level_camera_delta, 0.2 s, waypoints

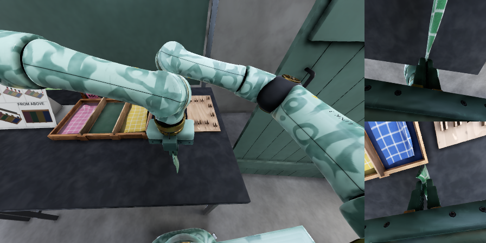R -27 341 360, 2 100 2, 100 -2 -2, 8. L -28 342 194, 0 100 0, 100 0 -3, 2. Base. Head -8 47. Camera 1315, 0 73 68, 100 0 0

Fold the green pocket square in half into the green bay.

R499501501500500500496 L499501501500500500498 B509517501 E500500
